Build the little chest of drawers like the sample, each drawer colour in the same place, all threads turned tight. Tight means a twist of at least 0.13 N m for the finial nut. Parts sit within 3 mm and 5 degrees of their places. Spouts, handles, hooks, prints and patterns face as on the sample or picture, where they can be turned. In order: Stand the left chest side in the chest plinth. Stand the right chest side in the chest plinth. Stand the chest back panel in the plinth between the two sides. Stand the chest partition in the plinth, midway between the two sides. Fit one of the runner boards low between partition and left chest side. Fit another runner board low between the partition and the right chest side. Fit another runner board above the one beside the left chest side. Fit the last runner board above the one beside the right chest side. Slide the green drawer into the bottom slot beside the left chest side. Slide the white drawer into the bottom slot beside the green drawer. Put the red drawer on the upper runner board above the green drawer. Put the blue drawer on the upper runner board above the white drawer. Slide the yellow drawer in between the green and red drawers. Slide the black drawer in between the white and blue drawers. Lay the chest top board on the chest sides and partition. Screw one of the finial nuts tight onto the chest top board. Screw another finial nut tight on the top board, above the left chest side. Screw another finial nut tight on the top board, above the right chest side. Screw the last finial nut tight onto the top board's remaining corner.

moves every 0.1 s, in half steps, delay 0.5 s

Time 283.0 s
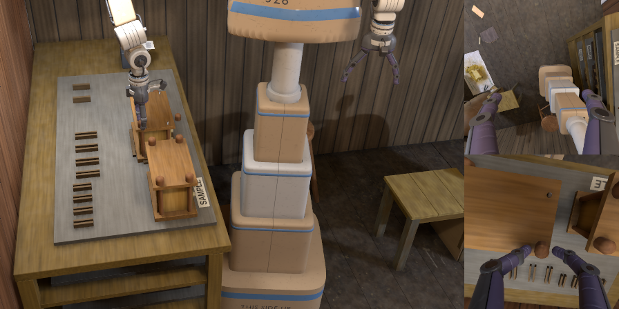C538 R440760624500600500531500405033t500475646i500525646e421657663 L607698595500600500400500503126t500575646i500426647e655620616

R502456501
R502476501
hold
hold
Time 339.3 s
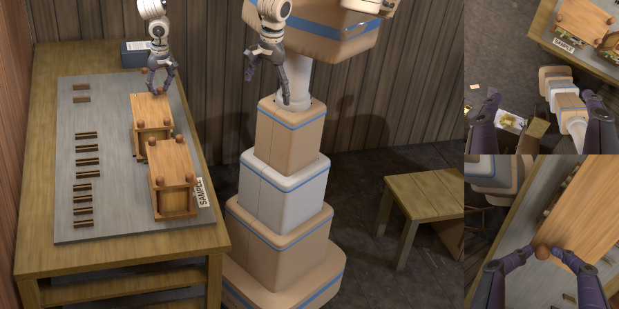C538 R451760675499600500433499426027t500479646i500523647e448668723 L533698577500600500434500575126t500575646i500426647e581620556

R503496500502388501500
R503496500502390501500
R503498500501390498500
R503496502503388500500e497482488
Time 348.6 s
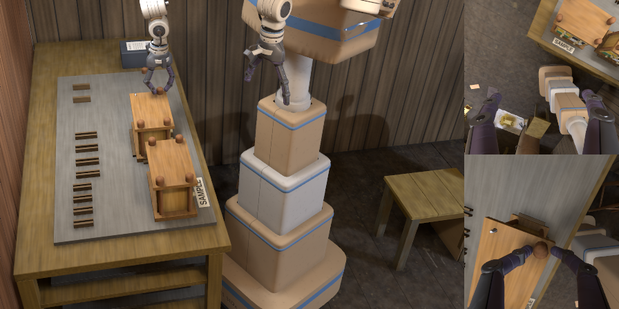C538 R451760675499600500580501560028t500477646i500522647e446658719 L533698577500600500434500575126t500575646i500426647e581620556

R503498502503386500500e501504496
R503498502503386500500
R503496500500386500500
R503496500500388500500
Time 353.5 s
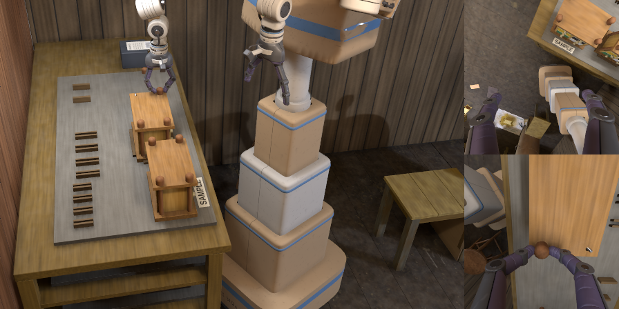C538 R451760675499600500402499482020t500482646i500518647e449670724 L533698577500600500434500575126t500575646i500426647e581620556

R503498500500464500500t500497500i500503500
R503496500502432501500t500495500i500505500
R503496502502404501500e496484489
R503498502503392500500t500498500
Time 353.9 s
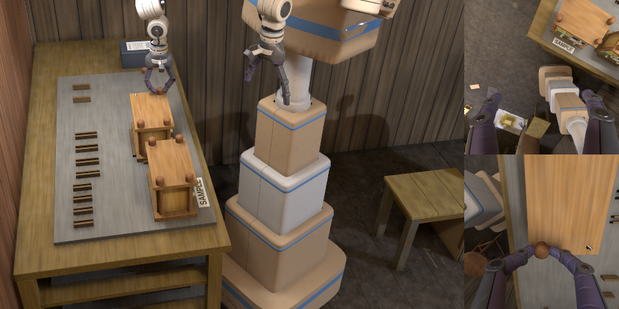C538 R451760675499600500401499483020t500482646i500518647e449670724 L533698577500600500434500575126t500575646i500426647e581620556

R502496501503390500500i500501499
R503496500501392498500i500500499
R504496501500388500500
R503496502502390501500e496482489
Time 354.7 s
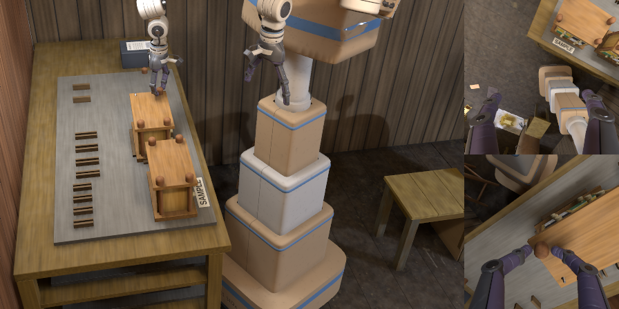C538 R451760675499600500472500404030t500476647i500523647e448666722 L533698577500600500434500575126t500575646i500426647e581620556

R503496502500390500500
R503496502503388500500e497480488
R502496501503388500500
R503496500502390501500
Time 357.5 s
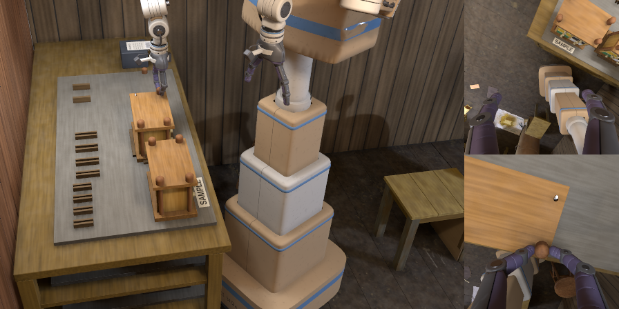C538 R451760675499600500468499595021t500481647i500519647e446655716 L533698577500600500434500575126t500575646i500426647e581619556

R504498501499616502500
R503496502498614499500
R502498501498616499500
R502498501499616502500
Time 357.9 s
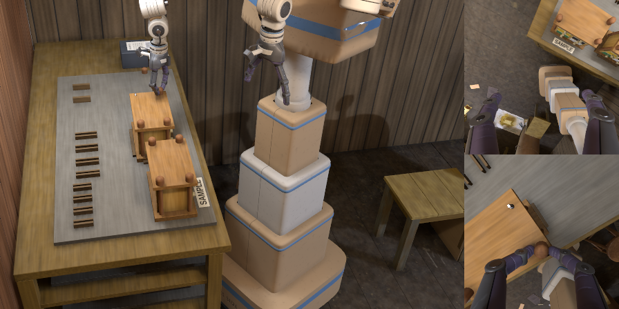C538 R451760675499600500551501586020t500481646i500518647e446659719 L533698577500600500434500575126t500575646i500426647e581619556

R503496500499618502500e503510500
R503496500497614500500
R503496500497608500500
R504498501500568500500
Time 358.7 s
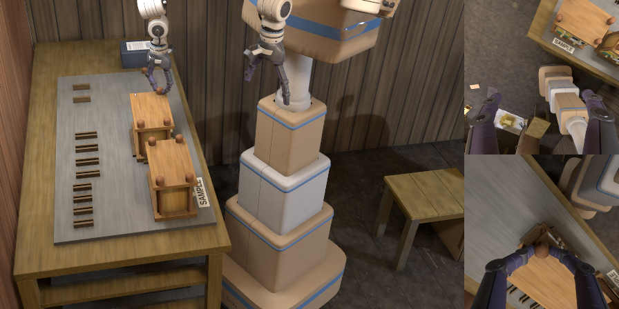C538 R450760675498600500577501436020t500482646i500518647e448665722 L533698577500600500434500575126t500575646i500426647e581619556

R503496500500518500500t500516494i500477491
R504496501500538500500t500524488i500465481
R504496501499558502500t500527486i500462478
R502496501499572502500
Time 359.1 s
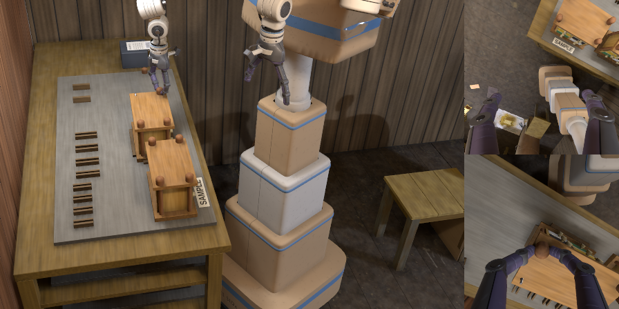C538 R451760675499600500562501422020t500482646i500518647e448666723 L533698577500600500434500575126t500575646i500426647e581620556

R503496500497574500500e500502497
R503496500500550500500
R503494500500518500500
hold
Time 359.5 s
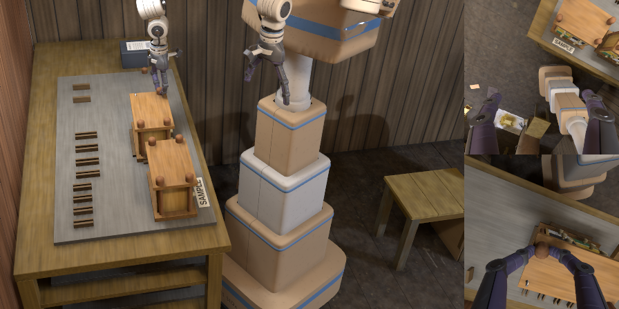C538 R451760675499600500545501411017t500483646i500517646e448667723 L533698577500600500434500575126t500575646i500426647e581620556

hold
hold
hold
R503494500
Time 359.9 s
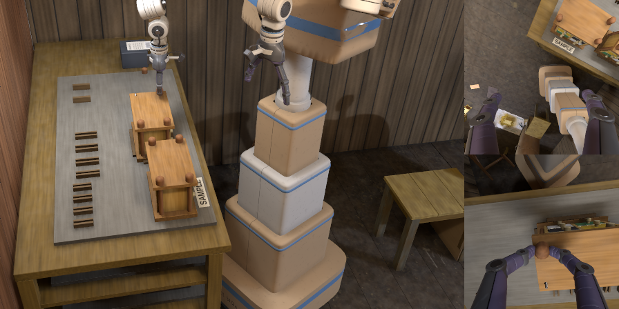C538 R451761675499600500505500400017t500483645i500517646e448668723 L533698577500600500434500575126t500575646i500426647e581620556

R503492500
hold
hold
R503494500500514500500
R503494500500524500500
R503494500500518500500
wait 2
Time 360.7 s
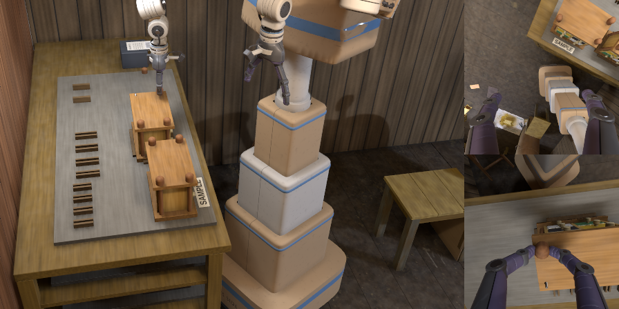C538 R451760675499600500506500400017t500483645i500517646e448668723 L533698577500600500434500575126t500575646i500426647e581620556

R503494500499526502500e499494494
R503494500499548502500
R503494500500536500500
R503494500500514500500
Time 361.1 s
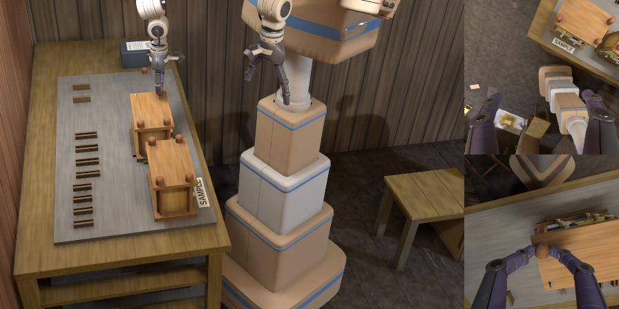C538 R451760675499600500495500400017t500483646i500517646e448668723 L533698577500600500434500575126t500575646i500426647e581620556

R506494499
hold
Rt500520491i500471486
Rt500507497i500489496
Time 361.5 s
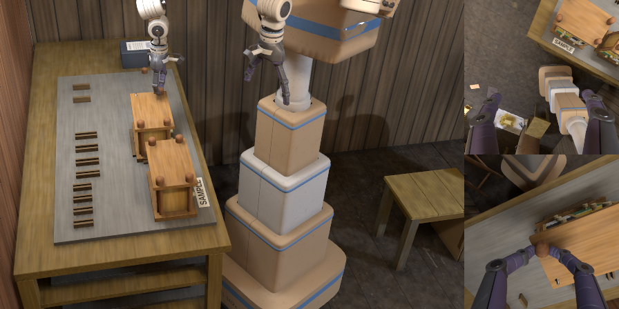C538 R450760675498600500475500403017t500484645i500517646e448668723 L533698577500600500434500575126t500575646i500426647e581619556

Rt500499500i500501500
Rt500497500i500503500
Rt500496500i500505500
Rt500494500i500506500
Rt500494500
Rt500497500i500503500
Ri500501500
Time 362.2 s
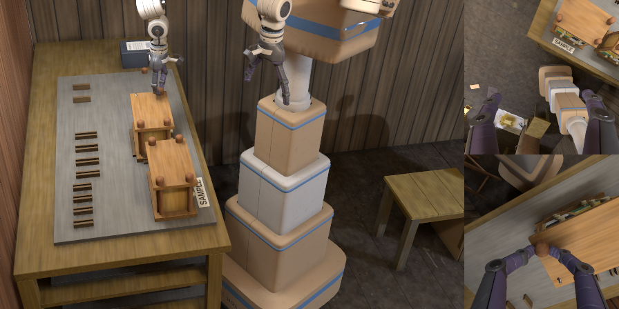C538 R450760675498600500472500404019t500482646i500518647e448668723 L533698577500600500434500575126t500575646i500426647e581620556

Rt500501500
hold
hold
hold
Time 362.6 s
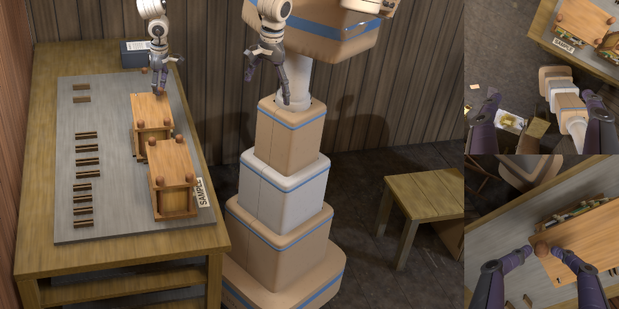C538 R451760675498600500472500404031t500476646i500523647e448668723 L533698577500600500434500575126t500575646i500426647e581620556

hold
R503498502
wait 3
R502478501t500496500i500504500e494480498
R502460501e491468498
R501454508500502497500e492470507
R503460520500504490500
R498474540497506480500
R493488564496510475500
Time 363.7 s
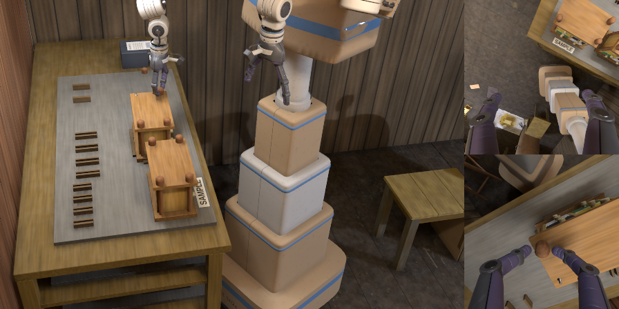C538 R451760675498600500472500404032t500475646i500524647e448668723 L533698577500600500434500575126t500575646i500426647e581620556

R483508587492512477500
R476526599491512481500
R474540603493510490500
R470548605495506496500
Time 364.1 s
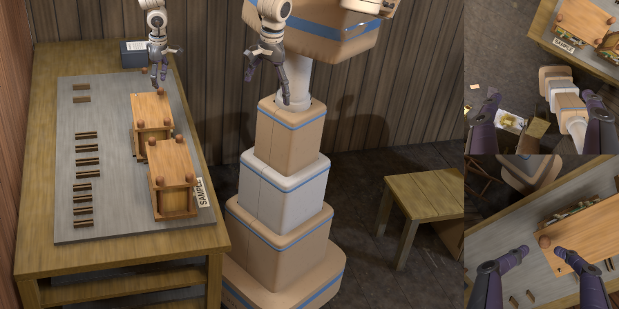C538 R451752677502600500471500404040t500472646i500528647e447662726 L533698577500600500434500575126t500575646i500426647e581620556

R469546606498504503500
R469542609498504506500
R471542613501502508500
R473540607503498510500
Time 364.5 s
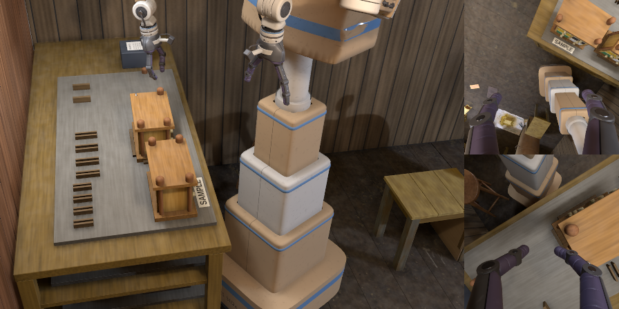C538 R447754695518598494463501407040t500472646i500528647e450661744 L533698577500600500434500575126t500575646i500426647e581620556

R475542605502498511500
R475544608503496512500
R478544608505494514500
R478542608508494513500e506518499
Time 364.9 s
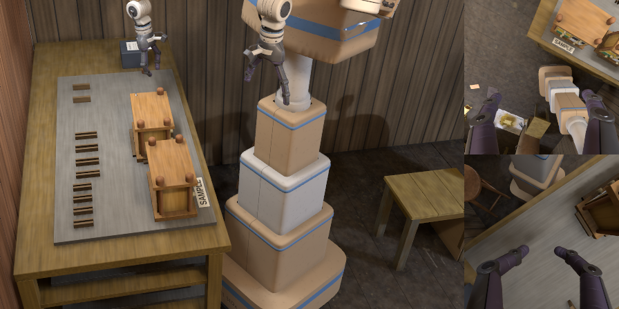C538 R440765718518598490459498409040t500472646i500528647e456661757 L533698577500600500434500575126t500575646i500426647e581620556

R480538602508494513500
R480534595508492513500
R485524574507494510500
R493514547505496506500
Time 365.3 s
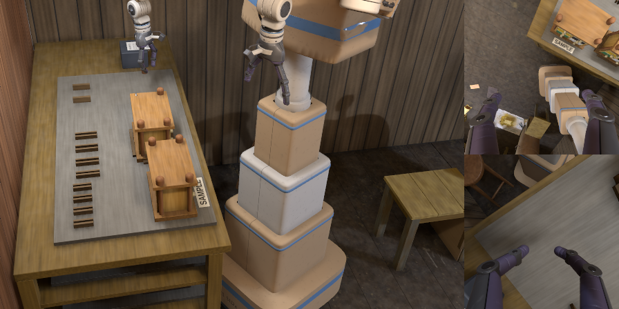C538 R434775742511599492461497408040t500472646i500528647e459663762 L533698577500600500434500575126t500575646i500426647e581620556

R498506523
hold
hold
hold
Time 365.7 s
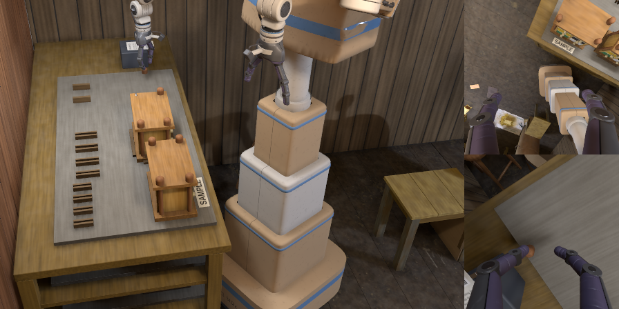C538 R428784765503600498466499406040t500472646i500528647e461668762 L533698577500600500434500575126t500575646i500426647e581620556

hold
hold
hold
hold
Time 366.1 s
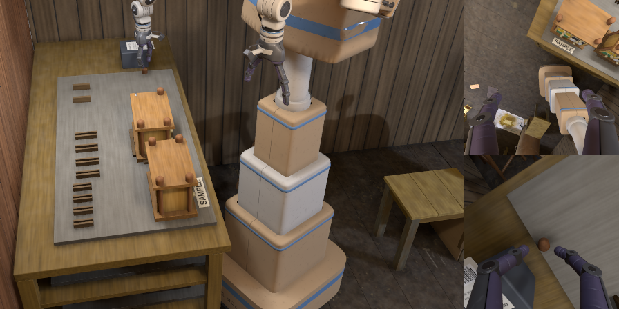C538 R427787771500600500468500405040t500471646i500528647e461671761 L533698577500600500434500575126t500575646i500426647e581620556

hold
R500506497
R496516495
R498520496
R500520497
R501520498
R503516500
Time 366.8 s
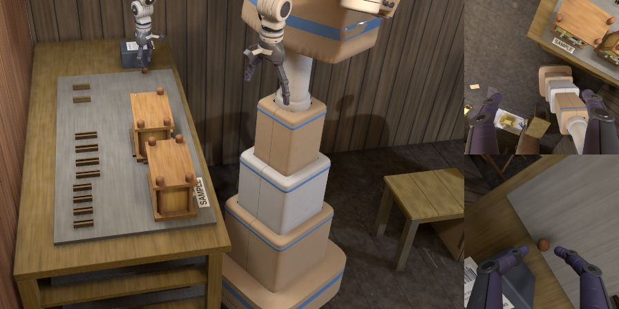C538 R427787771500600500468500405040t500471646i500528647e461671762 L533698577500600500434500575126t500575646i500426647e581620556

hold
hold
R503496500
hold
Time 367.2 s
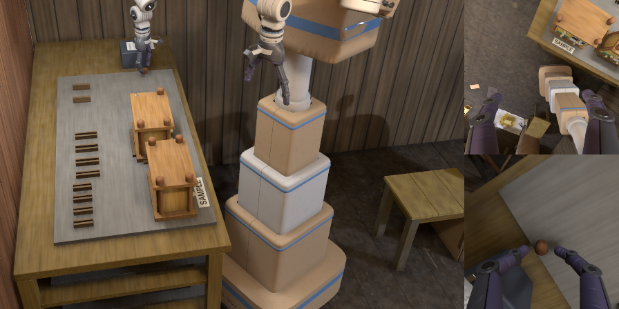C538 R425792770501600500468500405040t500471646i500528647e462677757 L533698577500600500434500575126t500575646i500426647e581620556

hold
Rt500505500i500495500
hold
Ri500495500
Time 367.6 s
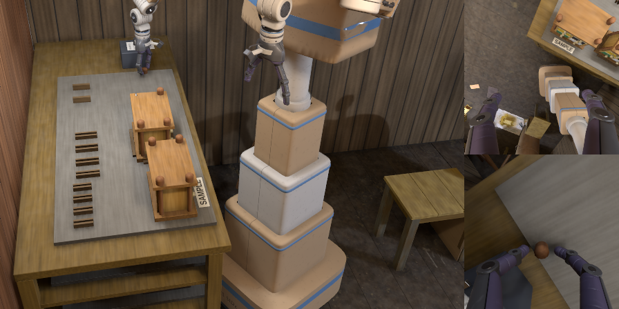C538 R425794770500600500468500405040t500471646i500528647e462681755 L533698577500600500434500575126t500575646i500426647e581620556

Rt500505500i500495500
Rt500505500i500495500
Ri500495500
Rt500505500i500494500
Rt500505500i500494500
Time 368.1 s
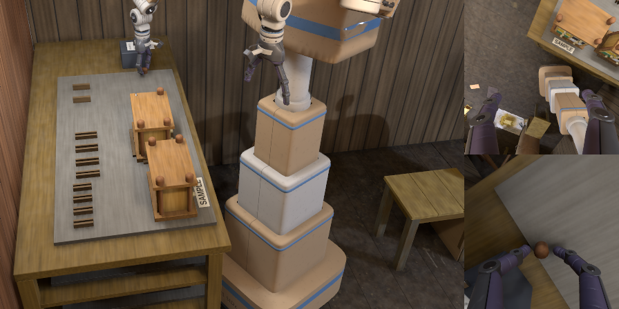C538 R425794770500600500468500405034t500475646i500525647e462681755 L533698577500600500434500575126t500575646i500426647e581620556

Rt500503499i500495498
Rt500507497i500487495
Rt500512494i500480491
hold
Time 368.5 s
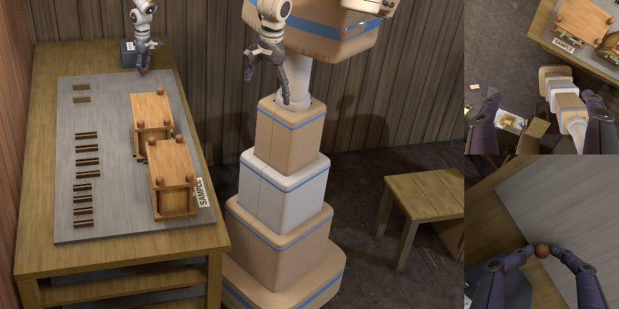C538 R425794770500600500468500405023t500480646i500520647e462681755 L533698577500600500434500575126t500575646i500426647e581620556

R506494499t500513495i500480492
R506478499
R504464498499496502500
R504462498500486500500
R508466493500476500500
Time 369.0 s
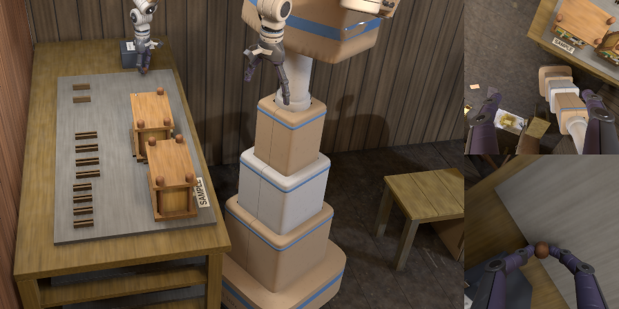C538 R425794770500600500468500405019t500482646i500518646e462681755 L533698577500600500434500575126t500575646i500426647e581620556

R511468478500458500500
R519470464500442500500
R525468449500428500500
R528466441500420500500
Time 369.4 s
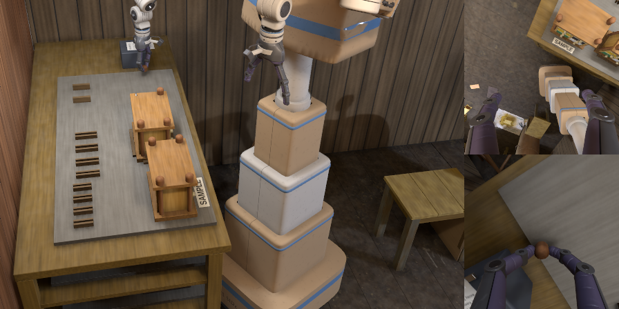C538 R426791770500600500469500405019t500482645i500518646e462676758 L533698577500600500434500575126t500575646i500426647e581620556

R528468439500418500500
R531470438500418500500
R530470435501416498500e492480494
R530470435501416498500
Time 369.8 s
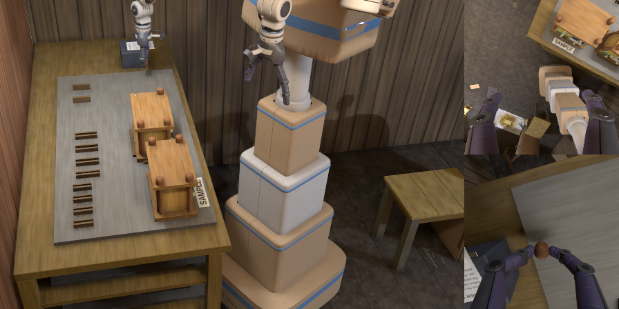C538 R427784766500600500499500400019t500482645i500518646e461667763 L533698577500600500434500575126t500575646i500426647e581620556

R527470433500416500500
R525470436498418499500
R522470437498418499500
R517470436500418500500
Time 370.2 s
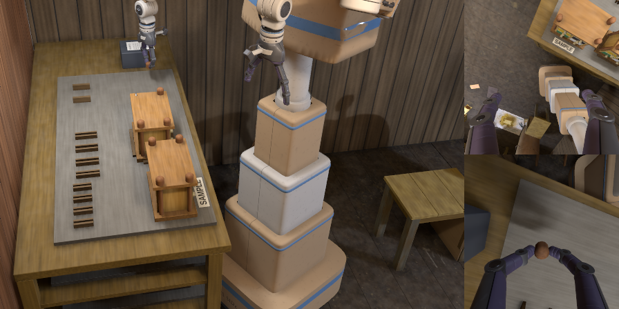C538 R433778753499600500557500418019t500482645i500518646e461660766 L533698577500600500434500575126t500575646i500426647e581620556

R514470433500416500500
R513470432500416500500
R509470434500418500500e473494455
R504470434500418500500e473492453
